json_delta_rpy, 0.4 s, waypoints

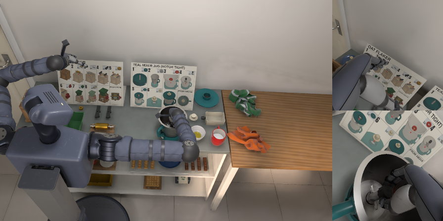R 461 -491 123, 0 0 -100, 100 7 0, 24, tips 15 28 124, 24 67 125, 6 66 125, -10 40 59, -21 41 53. L 569 26 450, 47 -59 -66, -67 -72 17, 96, tips 15 12 123, 21 -106 124, 4 -106 125, -13 -107 122, -28 -104 102. Base. Camera -536 -444 1460, 63 0 -78, 5 -100 5

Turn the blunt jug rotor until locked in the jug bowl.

{"right": {"position": {"x": -1.1, "y": -0.2, "z": -6.1}, "rotation": {"roll": 0.0, "pitch": 0.4, "yaw": -15.9}, "grip": 0.08, "thumb": {"thumb_x": 3.0, "thumb_y": 31.8, "thumb_z": -12.9}, "index": {"index_x": -2.2, "index_y": -16.0, "index_z": -4.9}, "middle": {"middle_x": -0.1, "middle_y": -16.2, "middle_z": -6.8}, "ring": {"ring_x": -1.0, "ring_y": 1.7, "ring_z": -1.8}, "little": {"little_x": 0.1, "little_y": 0.6, "little_z": -1.4}}, "left": {"position": {"x": -0.1, "y": 0.0, "z": 0.0}}, "base": {"forward": 0.0, "left": -0.1, "turn_left": 0.0}}
